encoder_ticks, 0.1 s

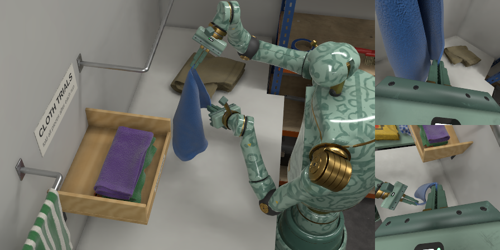R joints 91 18 -31 95 123 -140 -151, 536 -84 494, 46 46 -76, 89 -18 42, 2. L joints 30 -6 -38 121 38 -86 26, 472 -100 279, 64 -69 -35, -74 -68 -1, 3. Torso joints 339. Base. Camera 310 1206 1566, 13 -68 -72, -98 -19 0
3080,2249,1691,3132,3444,453,329,2,2386,1978,1615,3424,2479,1068,2343,3,339,0,0,2048

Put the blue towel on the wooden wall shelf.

3077,2264,1683,3153,3419,486,414,1,2392,1981,1617,3424,2488,1066,2338,6,339,0,0,2048
